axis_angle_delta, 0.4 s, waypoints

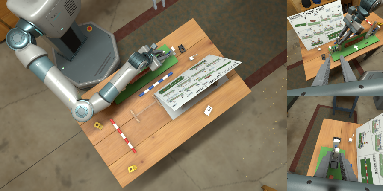R 634 110 976, 24 59 -77, 93 -37 1, 29. L 507 261 1152, 49 -41 -77, -64 -77 0, 31. Base. Camera 760 -302 2292, -7 12 -99, 85 53 1

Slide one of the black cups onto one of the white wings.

right position: 0.0 -0.1 -1.2; gripper: 0.0
left position: 0.0 0.0 0.0
base: 0.0 0.0 0.0
